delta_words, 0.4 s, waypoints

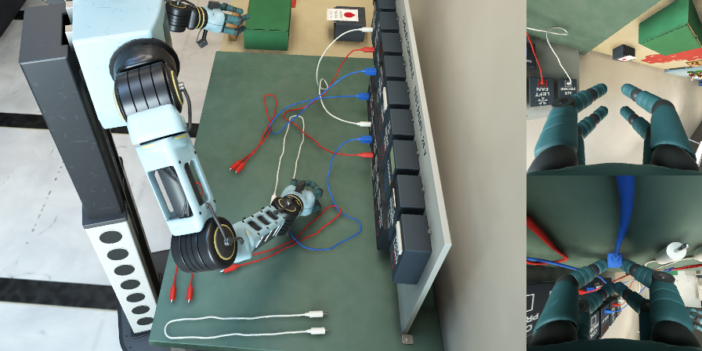R 116 1082 861, 37 53 76, -90 0 44, 13, tips 18 -14 131, 19 15 131, -19 6 130, -19 -6 131. L -73 886 1361, 78 38 51, -55 0 84, 18, tips 19 17 131, 19 -17 131, -19 -17 131, -19 17 131. Base. Camera 1112, 0 76 65, 100 0 0

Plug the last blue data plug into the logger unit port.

R left 2 near 1 tipaway 0 open 3t500497500i500503500m500503501r500497501 L right 0t500501500i500500500m500500500r500500500
